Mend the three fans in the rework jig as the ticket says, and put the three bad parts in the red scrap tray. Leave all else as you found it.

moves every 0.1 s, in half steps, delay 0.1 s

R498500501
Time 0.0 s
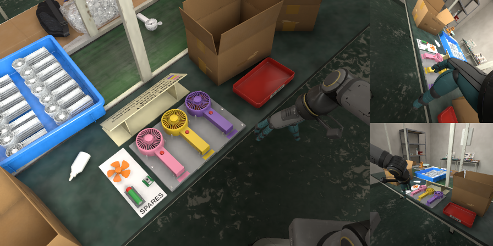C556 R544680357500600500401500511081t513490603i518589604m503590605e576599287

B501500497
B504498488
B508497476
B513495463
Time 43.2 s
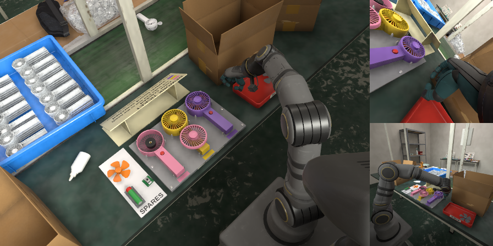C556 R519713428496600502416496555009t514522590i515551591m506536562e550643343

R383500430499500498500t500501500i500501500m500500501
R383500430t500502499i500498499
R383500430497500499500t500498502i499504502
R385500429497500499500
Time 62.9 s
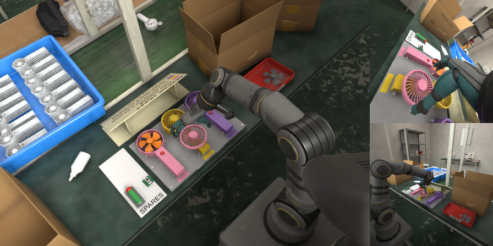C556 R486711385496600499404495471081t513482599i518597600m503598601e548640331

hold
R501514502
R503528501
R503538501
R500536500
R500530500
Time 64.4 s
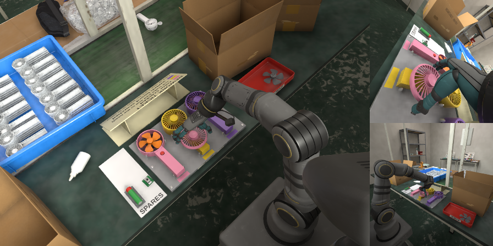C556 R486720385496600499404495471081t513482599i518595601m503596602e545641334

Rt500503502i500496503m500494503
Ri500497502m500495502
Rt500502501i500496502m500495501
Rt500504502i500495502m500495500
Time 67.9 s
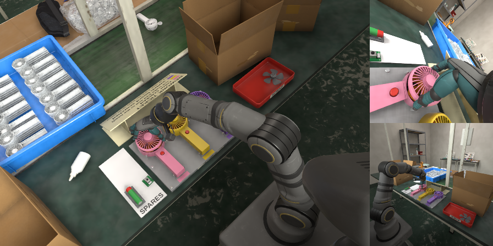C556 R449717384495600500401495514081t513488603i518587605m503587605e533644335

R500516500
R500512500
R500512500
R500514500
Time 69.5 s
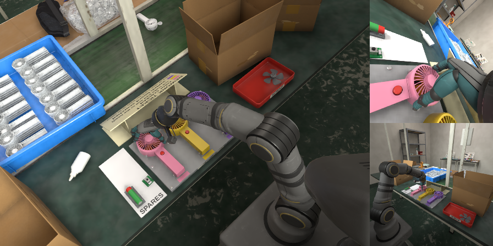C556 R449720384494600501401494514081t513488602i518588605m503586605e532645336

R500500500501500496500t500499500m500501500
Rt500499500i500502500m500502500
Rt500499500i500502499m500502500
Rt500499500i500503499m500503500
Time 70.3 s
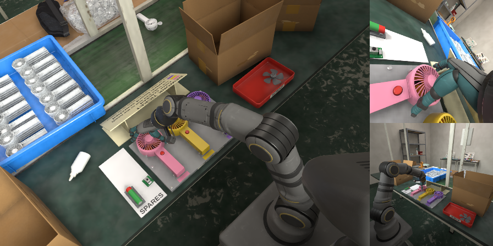C556 R449720384496600501401496514081t512479598i518598600m503596602e532645336

R501488502t500501500i500500499
R501468502t500502501i500501499
R500448500t500502500
R500442500
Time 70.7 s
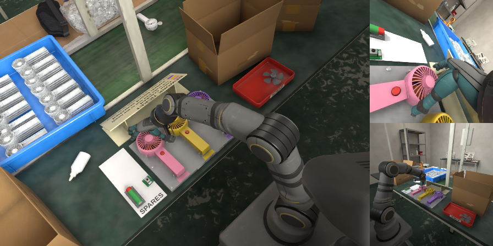C556 R449717384496600501401496514081t512480599i517595601m504597601e533644335

R500450500
R501470502
hold
hold
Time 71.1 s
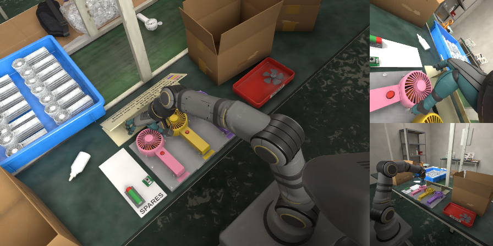C556 R449709384496600501401496514081t513482599i517595602m504597601e535643334

hold
Ri501502498
Rt500501502i500500499m500499501
Rt500504503i500497501m500497502
Rt500507504i500496502m500494504
Rt500507503i500497501m500493503
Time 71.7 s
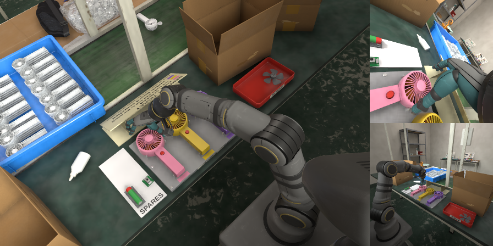C556 R449709384496600501401496514081t512483601i517591603m504596602e535643334

hold
Rm500497501
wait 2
R520502502500488500500t500506501i500496501m500497500
R538504501500476500500t500512501i500488501m500492500
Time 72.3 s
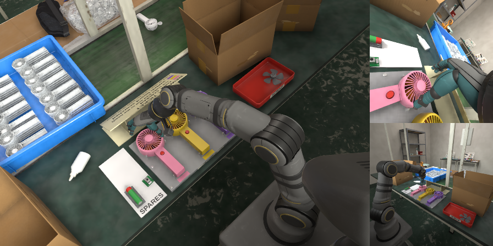C556 R449709384496600501401496514081t512490603i517589604m504590605e535643334

R558506503499464498500t500516501i500484501m500487500
R561506502499458498500t500513500i500487500m500487500
R564506503499456498500t500511500i500489500m500487500
R566506502499456498500t500506500i500494500m500493500
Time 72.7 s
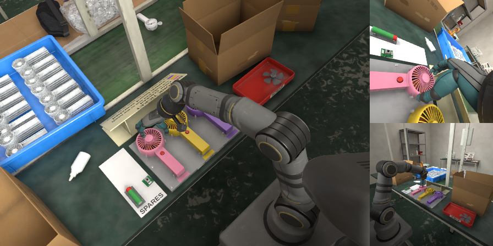C556 R457710384496600500400496496059t513504604i517574605m504578605e538643335

R566506502501458497500t500504500m500495500
R566508502501458496500t500505500i500498500m500499500
R565508500501458496500t501515498i500491499m500496499
R565508500499456496500t500501500i500498500m500499500
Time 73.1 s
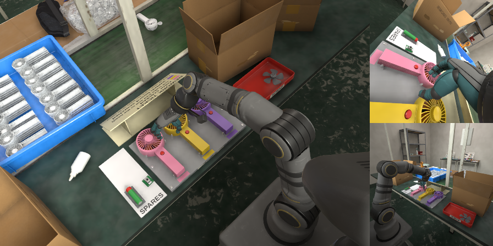C556 R468711384497600500405498470046t513511604i517568605m504570605e540642336

R566508502499456498500t500497500i500501500m500498500
R564508503499456498500
R559506502499460496500
R551504501501466496500
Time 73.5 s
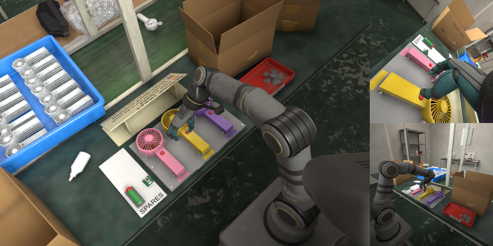C556 R480712384498600500416499446042t513513604i517566605m504568605e541643338

R534504502501478497500
R515502501
hold
hold
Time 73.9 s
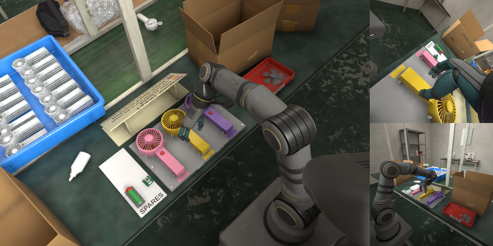C556 R487713384500600501425500433043t513512604i517567605m504568605e541643339

hold
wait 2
R500518500
R502536499e487504504
R502548499
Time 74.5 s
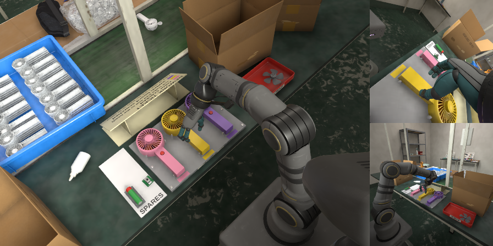C556 R487715384500600500425500434043t513512604i517567605m504568605e541643340

R502542499
R500526500
hold
hold
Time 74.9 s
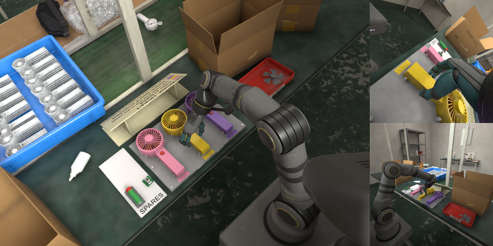C556 R487721384500600500425500433043t513512604i517567605m504568605e539644341

hold
Rt500503500i500498500m500498500
Rt500505500i500495500m500496500
Rm500496500
Rt500504500i500495500m500496500
Rt500504500i500496500m500496500
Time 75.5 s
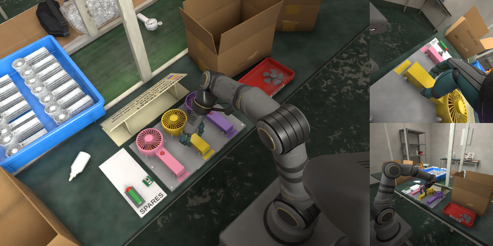C556 R487721384500600500425500433035t513516604i517563605m504564605e539644341

Ri500496500m500496500
Rt500499500i500501500m500496500
Rt500499500i501500500m500501500
Rt501515497i500491498m500497499
Rt503530490i500481494m500492497
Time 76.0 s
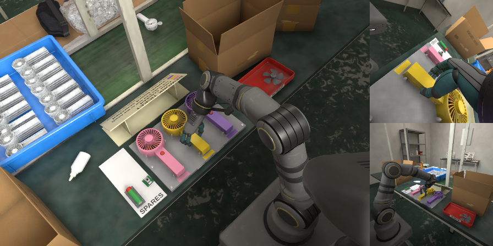C556 R487721384500600500425500433033t513516604i518561605m504561605e539644341

Rt504539484i499475491m500487496
Rt504536484
Rt504537483i499474490m500486495
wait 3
R502500499
R505498496
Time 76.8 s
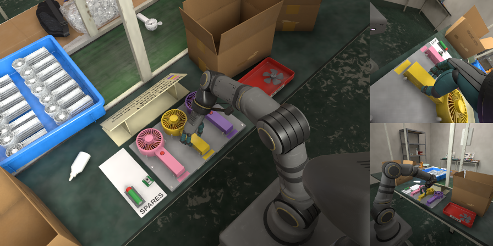C556 R487721384500600500425500434028t513520604i519559605m503560605e539644341

R506498494
R506496494
R505496494
R505496494497500499500
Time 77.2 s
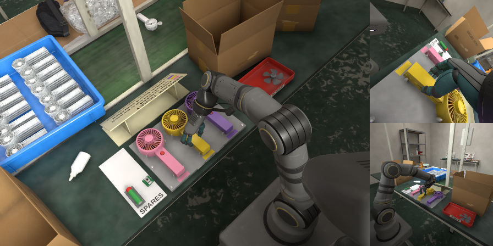C556 R487721384500600501425500434028t512520604i519559605m503560605e540643340

R505498494
hold
hold
R502498499t505531488i498479493m501488497
R500496500t505526491i498482495m501490497
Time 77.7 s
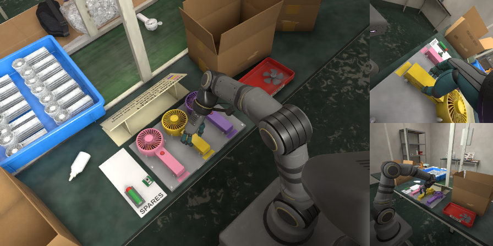C556 R488721383500600500425500434028t511520604i518559605m503560605e540643340

R499490503t505523493i499484496m501491498
R499484503t503520494i500486496m501492497
R502468506t501518495i500486497m500493498
R510456512t500517495m500494498
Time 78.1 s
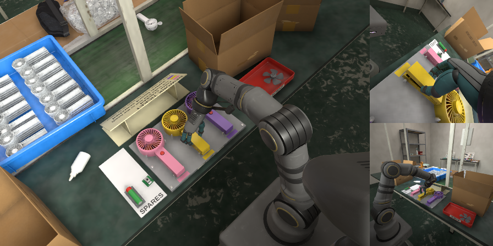C556 R487719384500600500425500434028t514519604i517560605m504560605e540643340

R534460533t500517496i500488497
R557476555t500516496
R575492573i500489497m500495499
R579498576
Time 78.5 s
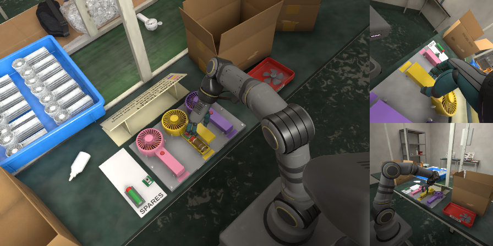C556 R494713390500600500425500434029t513518604i517559605m504560605e541643340

R573508571t501516496i500490498
R563518560
R540524540
R519524519
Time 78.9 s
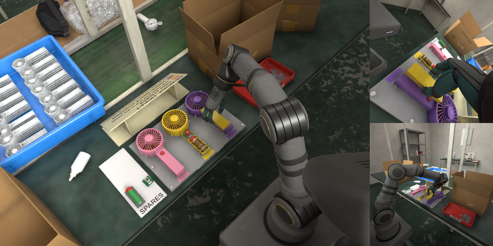C556 R506715402500600499425500434029t512518604i518560605m503560605e541646348

R504516505
hold
hold
hold
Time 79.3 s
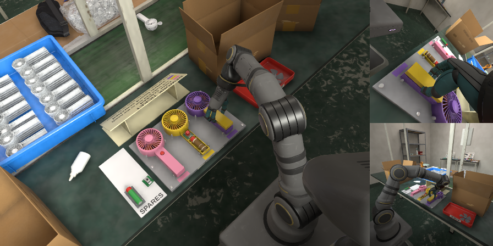C556 R508717403500600500425500434029t512518604i518560606m503560605e540647350

Rt500508499i500495499m500497499
Rt500501500i500499500m500499500
Rt500499500i500501500m500501500
Rt500499500i500502500m500502500
Rt500498500i500503500m500503500
Rt500498500i500503500m500503500
R500498500t500494500i500506500m500506500
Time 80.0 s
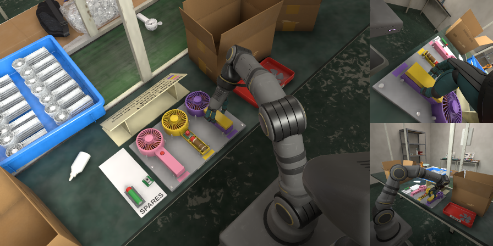C556 R508717403500600500425500434034t512516605i518562606m503562605e540647350

Rt500496500
Rm500503500
hold
hold
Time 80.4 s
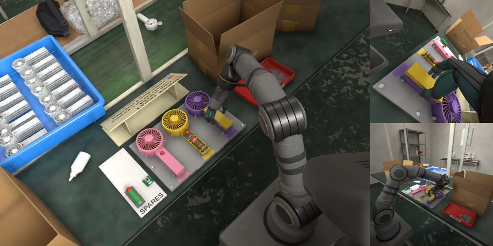C556 R508717403500600500425500434044t512511605i518568606m503568605e541647350

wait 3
R501486502
R501472502
R501462502
R500464500
R500476500
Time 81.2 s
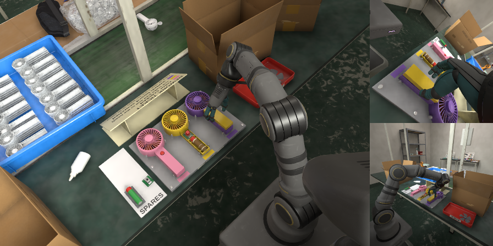C556 R508713403500600500425500434044t512511605i518568606m503568605e541647349

hold
hold
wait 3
Rt501499500i500501500m500499500
Rt501494501i499506501m500491496
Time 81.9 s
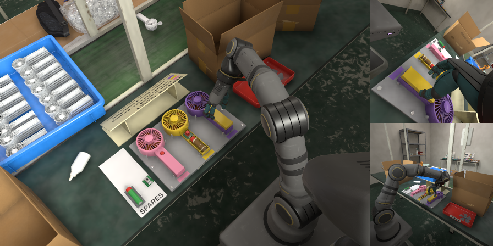C556 R508710403500600500425500434044t512511605i518568606m503568605e541646349

Rt500487500i497514500m501478484
Rt500482499i496518498m501472468
Rt500483498i496515497m501480464
Rm501490474
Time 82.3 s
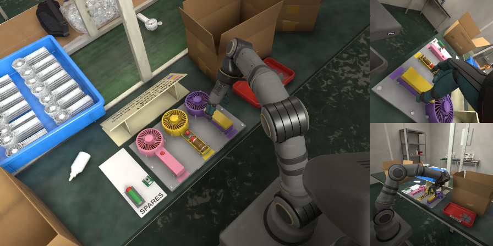C556 R508710403500600500425500434053t513497605i515583605m504542583e541646349

Rt500495499
Rm501499495
hold
Rt500502500i500496501
R488500489t500507501i500488497
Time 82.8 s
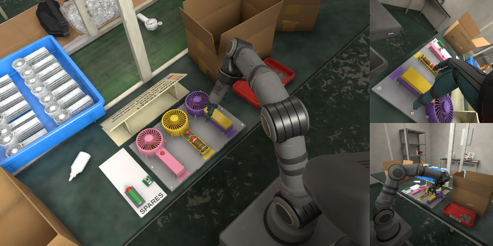C556 R508710403500600500425500434061t513489603i513589604m505537563e541646349

R471502474t500510499i500482489
R446504450t500512494i500485487
R426506431t500513487i500490490
R416510422t500510488i501491496
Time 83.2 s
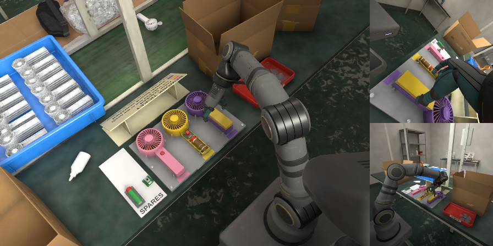C556 R503711399500600500425500434041t513500603i513570595m505537563e541645346

R414516420t500510491i501490499
R435528439t501510496
R461538462t501510499
R484532484t500505500i500499500
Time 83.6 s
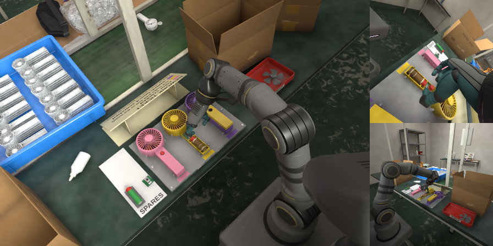C556 R489714386501600500425500434023t513513591i514560591m505537563e541643340

Rt500506499i501493498m500500498
Rt500498500i500498500m499500500
R501500502t501502500
Rt501502500m500500501
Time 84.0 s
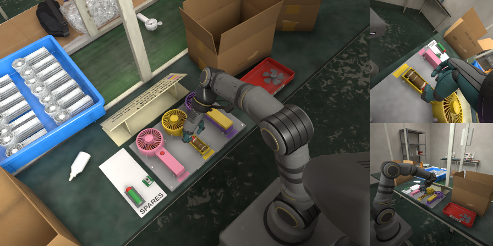C556 R487718383500600500425500434013t514520590i515555590m505537561e540643340

hold
Rt500507497i501492497m500500499
Rt500500501i500500501m500500501
Rt500500501i500501501m500500501
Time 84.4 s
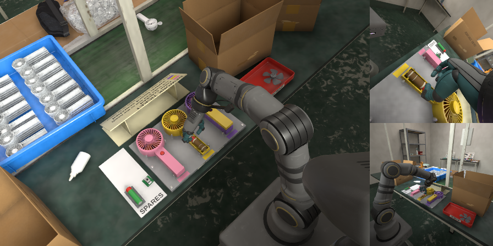C556 R487718384500600500425500434011t514523590i515555591m505537562e540643340

Rm500500501
hold
R500500500
R505510494
R511522488
